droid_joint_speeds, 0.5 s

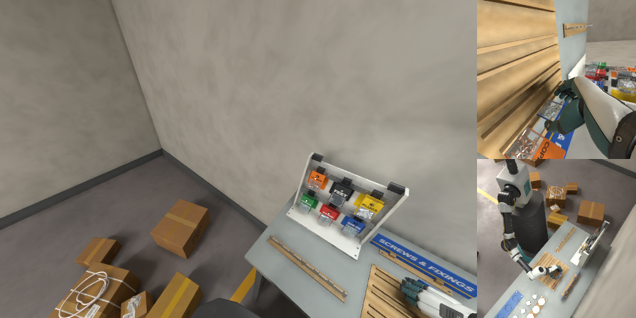R joints 8 43 54 -86 58 30, 473 -453 47, 65 -18 -74, 8 98 -18, 59, tips 15 10 124, 21 83 125, 4 84 125, -13 84 122, -27 87 109. Torso joints 439. Base. Camera 70 32 751, 72 35 -60, 43 -90 0

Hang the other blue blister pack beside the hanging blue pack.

[0.13, -0.07, -0.20, -0.05, 0.03, -0.12, 0.52, 0.000, 0.022, -0.001, 0.000, -0.013, 0.000, 0.002, -0.009, 0.000, 0.000, -0.014, 0.000, 0.000, -0.016, 0.000, 0.000, 0.000, 0.000, 0.000]
